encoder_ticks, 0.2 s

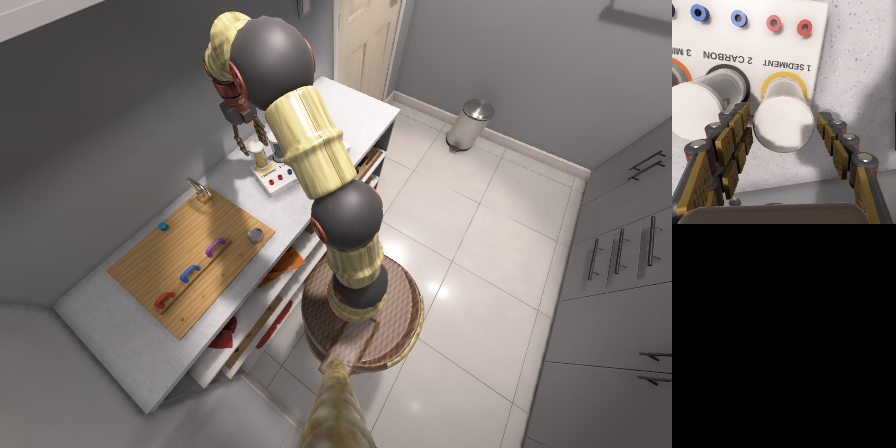R joints 22 18 24 78 0 60 167, 620 -235 158, 0 0 -100, 15 99 0, 66. Torso joints 174. Base. Camera 13 136 795, 25 -38 -89, -83 -55 0
2296,2247,2324,2933,2048,2729,3950,66,174,0,0,2048

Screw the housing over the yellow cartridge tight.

2295,2246,2325,2934,2046,2728,3953,67,174,0,0,2048
